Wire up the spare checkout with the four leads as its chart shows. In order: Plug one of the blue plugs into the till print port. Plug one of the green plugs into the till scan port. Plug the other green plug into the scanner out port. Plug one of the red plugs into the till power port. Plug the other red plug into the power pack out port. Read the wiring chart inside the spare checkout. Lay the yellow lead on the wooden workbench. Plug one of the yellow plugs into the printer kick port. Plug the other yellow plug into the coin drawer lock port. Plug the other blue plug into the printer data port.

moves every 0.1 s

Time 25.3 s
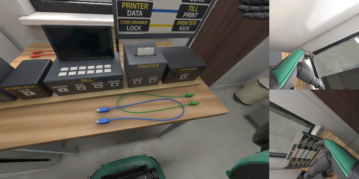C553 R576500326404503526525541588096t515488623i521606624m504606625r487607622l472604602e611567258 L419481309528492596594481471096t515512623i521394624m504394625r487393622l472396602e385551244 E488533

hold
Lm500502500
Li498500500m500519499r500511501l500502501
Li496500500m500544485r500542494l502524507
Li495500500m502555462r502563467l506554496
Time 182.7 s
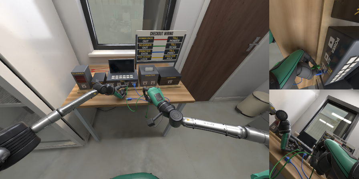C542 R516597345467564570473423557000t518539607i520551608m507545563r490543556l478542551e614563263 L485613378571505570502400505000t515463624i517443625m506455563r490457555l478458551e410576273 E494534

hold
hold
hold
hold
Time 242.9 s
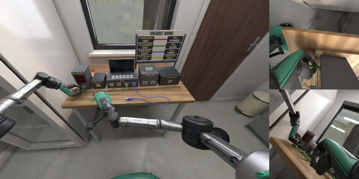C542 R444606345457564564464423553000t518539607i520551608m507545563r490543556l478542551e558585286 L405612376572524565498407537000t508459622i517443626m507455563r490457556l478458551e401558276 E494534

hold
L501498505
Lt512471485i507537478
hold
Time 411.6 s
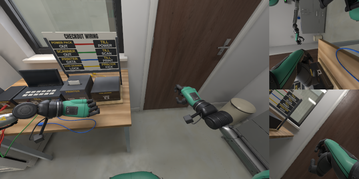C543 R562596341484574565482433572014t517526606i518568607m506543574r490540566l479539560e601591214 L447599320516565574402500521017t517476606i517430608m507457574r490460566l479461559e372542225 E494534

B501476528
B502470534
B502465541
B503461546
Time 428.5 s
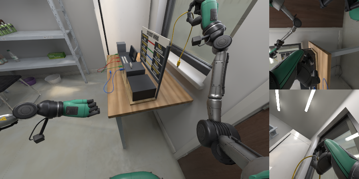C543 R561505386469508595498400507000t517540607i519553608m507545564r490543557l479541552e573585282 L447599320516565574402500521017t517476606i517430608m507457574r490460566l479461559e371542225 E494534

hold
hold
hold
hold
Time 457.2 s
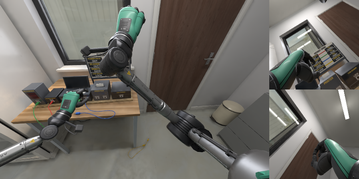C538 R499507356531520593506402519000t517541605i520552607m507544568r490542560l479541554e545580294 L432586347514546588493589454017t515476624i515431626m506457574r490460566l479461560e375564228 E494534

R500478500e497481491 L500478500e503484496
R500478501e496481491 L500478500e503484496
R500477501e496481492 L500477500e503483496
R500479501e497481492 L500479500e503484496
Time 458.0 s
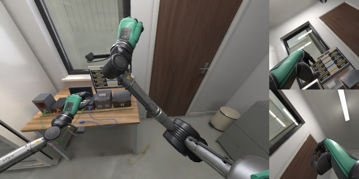C535 R499509361531520593506402519000t517541605i520552607m507544568r490542560l479541554e541584293 L432588351514546587493589454017t515476624i515431626m506457574r490460566l479461560e377571229 E494534

R500478500e495482493 L500478500e504485496
R500480501e495482493 L500480500e504486495
R500479501e494482492 L500479500e505487495
R500480501e493483491 L500480500e507489494
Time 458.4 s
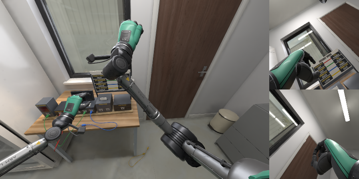C535 R498510363531520593506402519000t517541606i520552607m507544568r490542560l479541554e539586291 L432589352514546588493589454017t515476624i515431626m506457574r490460566l479461560e379574229 E494534

R500484500e494485490 L500483500e509492493
R501489500e494491491 L500489500499500500500e510500493
R500495500e494498492 Le509506493
Rt501501499e494502496
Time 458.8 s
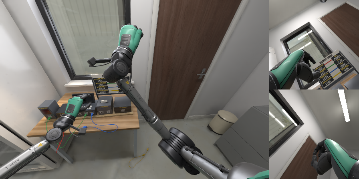C535 R499512363531520593506402519000t517541606i520552607m507544568r490542560l479541554e536588288 L432592353514547587493588453017t515476624i515431626m506457574r490460566l479461560e382580226 E494534

hold
R500499500 L500498500
hold
hold
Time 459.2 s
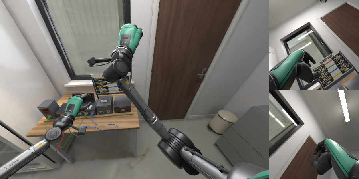C535 R499512363531520593506402519000t517541605i520552607m507544568r490542560l479541554e535588287 L432591353514547587493588453017t515476624i515431626m506457574r490460566l479461560e382580226 E494534

B501501501
B504503506
B510507514
B517512523
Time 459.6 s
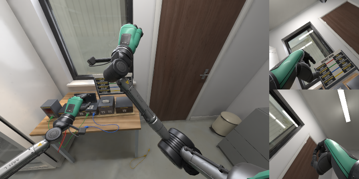C534 R499511363531520593507402519000t517541605i520552607m507544568r490542560l479541554e535588287 L431590353514547587492588454017t515476624i515431626m506457574r490460566l479461560e382580227 E494534

B524518531
B529522539
B533526546
B537528551
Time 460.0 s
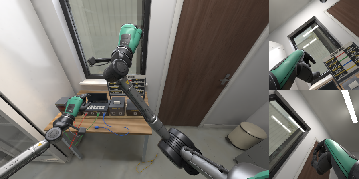C535 R499512363531520593506402519000t517541605i520552607m507544568r490542560l479541554e538588285 L432591353514547587493588453017t515476624i515431626m506457574r490460566l479461560e384580226 E494534

B540531556
B542533559
B543534561
B543534560
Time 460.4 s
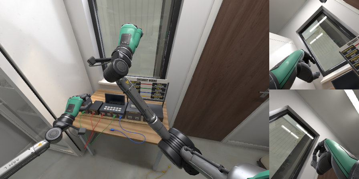C535 R499512363531520593506402519000t517541605i520552607m507544568r490542560l479541554e538588284 L432591353514547587493588453017t515476624i515431626m506457574r490460566l479461560e384580226 E494534

B542533559
B541532557
B538529553
L501499498 B534527547
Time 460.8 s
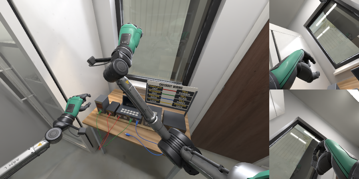C535 R499512363531520593506402520000t517541605i520552607m507544568r490542560l479541554e538588285 L432591353514547587493588453017t515476624i515431626m506457574r490460566l479461560e384579226 E494534

B530523541
B525518534
B519513526
B512509517
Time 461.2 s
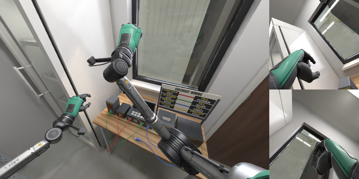C535 R499512363531520593506402520000t517541605i520552607m507544568r490542560l479541554e537588286 L432591352514547587493588453017t515476624i515431626m506457574r490460566l479461560e384580225 E494534

B506505508
hold
hold
hold
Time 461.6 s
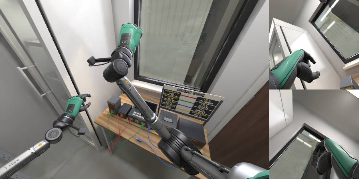C535 R499512363531520593506402519000t517541605i520552607m507544568r490542560l479541554e535588288 L432591353514547587493588453017t515476624i515431626m506457574r490460566l479461560e382580226 E494534

hold
hold
hold
hold
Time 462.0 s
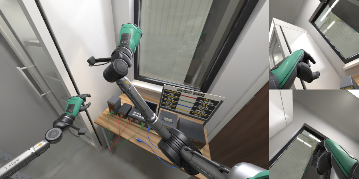C535 R499512363531520593506402519000t517541605i520552607m507544568r490542560l479541554e535588287 L432591353514547587493588453017t515476624i515431626m506457574r490460566l479461560e382580226 E494534

hold
E499500
E484500
E456500
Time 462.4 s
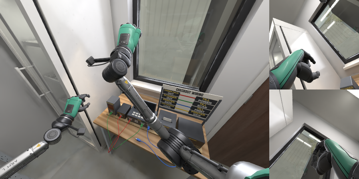C535 R495512363528520594506402519000t517541605i520552607m507544568r490542560l479541554e534588288 L429591351512547587494588453017t515476624i515431626m506457574r490460566l479461560e382580223 E493534

E425500
E406500
E410500
E436500
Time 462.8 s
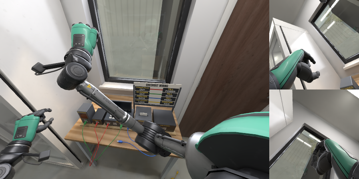C535 R450512354495520598499402520000t517541605i520552607m507544568r490542560l479541554e512588297 L391591320482547586510588454017t515476624i515431626m506457574r490460566l479461560e391580184 E473534

hold
hold
hold
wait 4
Rt501498502i499503505m500499503r500499501
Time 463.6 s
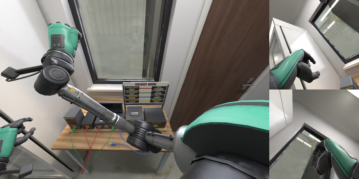C535 R440512350487520597497402520000t517541605i520552607m507544568r490542560l479541554e506588297 L384591311475547584514588455017t515476624i515431626m506457574r490460566l479461560e395580176 E468534

Rt500486513i498519516m499498518r500496512l501498503
Rt498465520i499540519m498520546r499502537l502496523
Rt495453514i502548509m497554551r497539559l499513547
Rt499464505i504532499m499557536r496564548l492549548
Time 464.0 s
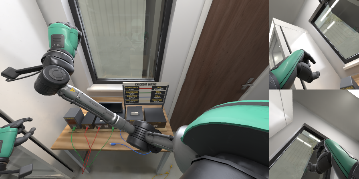C535 R440512350487520597497402520053t515509625i518592628m504562615r489544601l480536580e506588297 L384591311475547584514588455017t515476624i515431626m506457574r490460566l479461560e395580176 E468534

Ri503515496m500542511l491566523
Rt501492498m500518500r501528501l494547502
Rm500508499r501513497l500520495
Ri500499500l501505498
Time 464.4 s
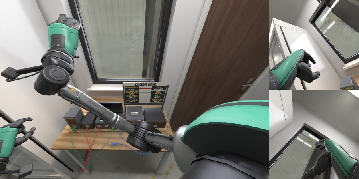C535 R440512350487520597497402520096t515489623i521607624m504605626r488601622l471600605e506588297 L384591311475547584514588455017t515476624i515431626m506457574r490460566l479461560e395580176 E468534

Rt500499500i500499501l500504498
Rr500502500
hold
hold
